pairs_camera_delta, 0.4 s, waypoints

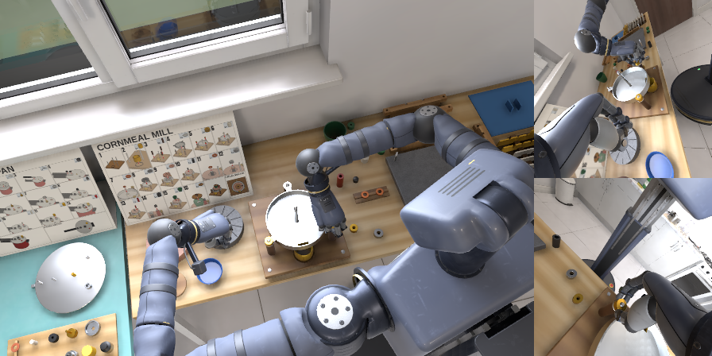R 186 129 1267, 10 47 88, 43 77 -47, 15, tips 13 32 123, 24 62 124, 7 64 124, -10 40 62, -21 40 56. L -116 168 1172, 9 47 88, -79 58 -23, 0, tips 15 -45 119, 24 -48 125, 6 -48 124, -10 -43 56, -22 -41 51. Base. Camera 1307, -9 -47 -88

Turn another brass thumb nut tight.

R: position x=+1 y=+1 z=+0 rotation rx=+4.4 ry=+22.9 rz=+42.7 grip=-15 thumb thumb_x=+7 thumb_y=+35 thumb_z=-17 index index_x=-3 index_y=-18 index_z=-7 middle middle_x=-1 middle_y=-19 middle_z=-9 ring ring_x=+0 ring_y=+1 ring_z=-5 little little_x=+0 little_y=+0 little_z=-3 | L: position x=+0 y=+0 z=+0 thumb thumb_x=-2 thumb_y=+9 thumb_z=+2 index index_x=+1 index_y=-4 index_z=+1 middle middle_x=-1 middle_y=-3 middle_z=+2 ring ring_x=+0 ring_y=+0 ring_z=+0 little little_x=+0 little_y=+0 little_z=+0 | base forward=+0 left=+0 turn_left=+0.0
